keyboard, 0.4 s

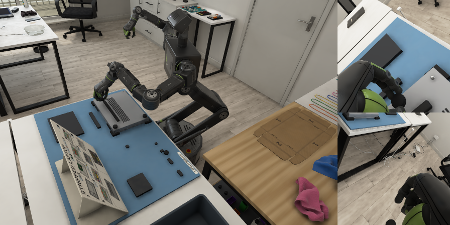R -258 748 1821, 0 100 0, -59 0 -81, 17, tips 17 24 107, 17 70 108, 7 43 74, -10 40 66, -21 39 59. L -347 854 1136, 1 100 0, 90 0 44, 18, tips 15 -30 125, 25 -63 126, 7 -63 125, -10 -43 56, -22 -42 51. Base. Camera 954, 5 64 77, 100 -7 0

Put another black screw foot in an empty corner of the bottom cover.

L> a48 f25 w47 e6 x15
